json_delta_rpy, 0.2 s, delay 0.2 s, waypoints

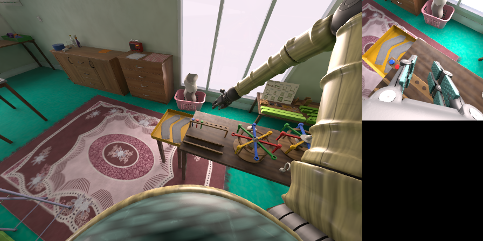R 826 -387 263, 53 12 -84, -10 -97 -20, 38. Base. Head -8 46. Camera 130 -12 870, 69 -10 -72, -14 -99 0

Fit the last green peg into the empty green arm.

{"arm": {"position": {"x": 11.2, "y": 61.1, "z": -23.3}, "rotation": {"roll": -7.3, "pitch": 6.3, "yaw": 28.1}}, "head": {"pan": 0.1, "tilt": 0.0}}
